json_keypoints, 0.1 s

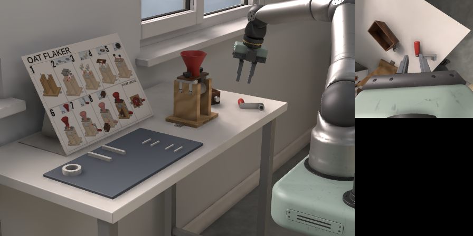R 530 -443 102, 18 4 -98, -82 -54 -18, 28. Camera -352 1343 647, 51 -79 -33, -84 -55 1
{"arm": {"points": [507.5, -448.0, 220.2, 549.4, -429.9, 106.6, 509.8, -455.7, 98.0]}}

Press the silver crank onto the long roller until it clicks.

{"arm": {"points": [509.9, -463.0, 184.4, 548.8, -440.3, 70.6, 508.5, -465.0, 62.1]}}
